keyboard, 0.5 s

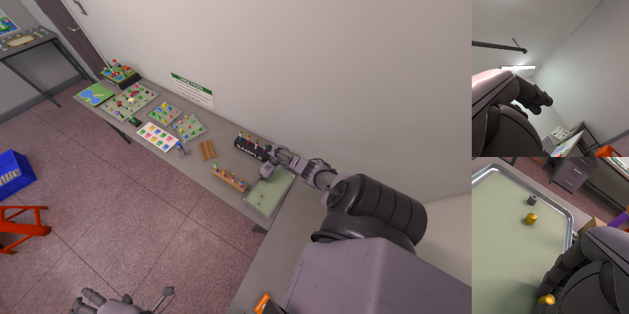R 193 963 395, 0 100 0, -75 0 -66, 7, tips 15 35 124, 21 57 126, 5 58 125, -11 40 59, -27 38 55. L -378 599 -125, -77 61 19, 58 79 -19, 96, tips 15 12 123, 26 -105 124, 5 -106 125, -16 -106 122, -40 -102 103. Base. Camera 983, 0 87 50, 100 0 0

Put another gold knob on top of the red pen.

R> a11 r26 w1 q1 x7 ring 0 1 -2 little 0 1 -2
